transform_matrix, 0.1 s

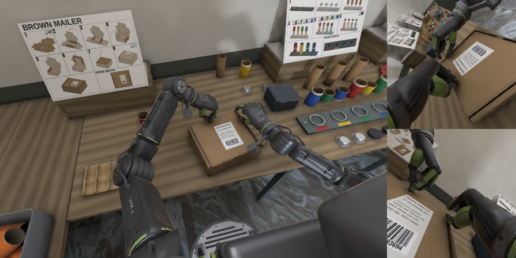R 531 -102 103, 69 17 -70, 68 18 71, 5, tips 16 34 123, 15 65 126, 6 43 74, -10 40 66, -21 39 60. L 533 25 97, 0 -8 -100, 0 100 -8, 0, tips 16 -46 120, 25 -48 125, 4 -44 122, -10 -44 55, -22 -42 50. Base. Camera 82 173 686, 58 -10 -81, -21 -98 -3
right matrix: -0.245 0.681 0.690 0.531 0.970 0.178 0.168 -0.102 -0.008 0.710 -0.704 0.103; gripper: 0.005; thumb: 0.016 0.034 0.123; index: 0.015 0.065 0.126; middle: 0.006 0.043 0.074; ring: -0.010 0.040 0.066; little: -0.021 0.039 0.060
left matrix: -1.000 -0.002 -0.001 0.533 -0.002 0.997 -0.077 0.025 0.001 -0.077 -0.997 0.097; gripper: 0.000; thumb: 0.016 -0.046 0.120; index: 0.025 -0.048 0.125; middle: 0.004 -0.044 0.122; ring: -0.010 -0.044 0.055; little: -0.022 -0.042 0.050
base: 0.000 0.000 0.000

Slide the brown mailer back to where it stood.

right matrix: -0.242 0.688 0.685 0.533 0.970 0.180 0.162 -0.102 -0.012 0.703 -0.711 0.099; gripper: 0.022; thumb: 0.013 0.016 0.126
left matrix: -1.000 -0.005 0.004 0.536 -0.006 0.998 -0.063 0.029 -0.004 -0.063 -0.998 0.093; thumb: 0.014 -0.039 0.122; index: 0.024 -0.050 0.125; middle: 0.005 -0.050 0.125; ring: -0.010 -0.043 0.057; little: -0.021 -0.041 0.052
